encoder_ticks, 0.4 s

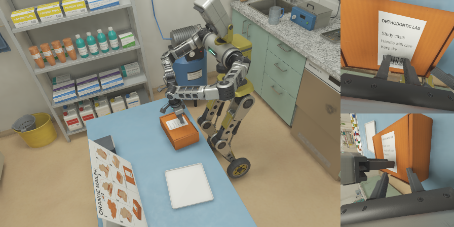R joints 65 14 -74 95 70 -48 -111, 437 160 105, 15 78 -60, 17 -62 -76, 43. L joints 102 46 -109 92 -76 85 40, 452 239 85, -15 1 -99, -6 -100 0, 30. Torso joints 400. Base. Camera 824 1340 1165, -21 -72 -66, -92 37 -11
2790,2205,1201,3131,2844,1504,786,43,3208,2566,803,3098,1178,3021,2505,30,400,0,0,2048

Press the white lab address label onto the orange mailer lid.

2787,2201,1197,3121,2847,1503,780,44,3187,2513,819,2992,1149,2984,2459,30,399,0,0,2048
